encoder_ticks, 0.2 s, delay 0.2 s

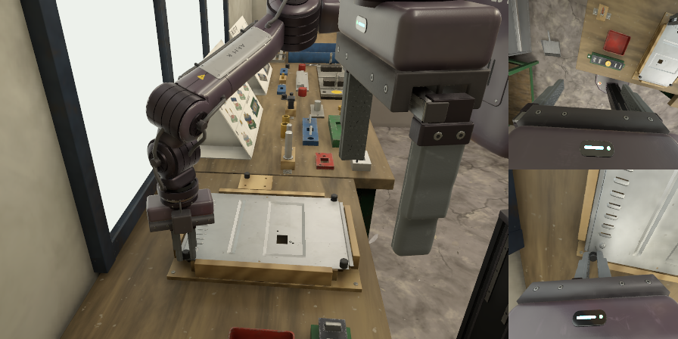R joints 85 -3 -117 45 -67 15 -136, 584 -24 900, 0 0 -100, -99 -15 0, 13. L joints -3 139 19 117 -74 48 134, 390 324 1248, 0 0 -100, 0 -100 0, 110. Torso joints 819. Base. Camera 494 559 1391, -6 -87 -48, -100 7 -1
3017,2014,716,2562,1287,2214,500,13,2015,3625,2261,3376,1211,2595,3571,110,819,0,0,2048

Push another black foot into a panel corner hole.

3021,2023,720,2579,1288,2207,505,28,2023,3622,2260,3382,1208,2595,3572,110,819,0,0,2048
